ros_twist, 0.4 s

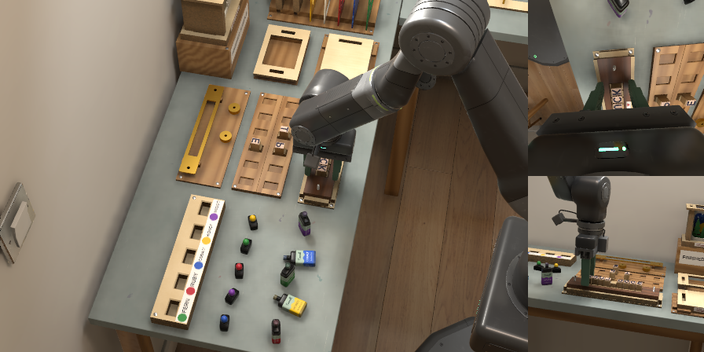R 525 -112 35, 0 0 -100, 99 15 0, 43. Camera 250 849 1432, 22 -53 -82, -93 -36 -2

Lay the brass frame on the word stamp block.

twist: {linear: {x: 0.080, y: -0.010, z: 0.068}, angular: {x: 0.00, y: 0.00, z: 0.00}}
gripper: {position: 0.043}
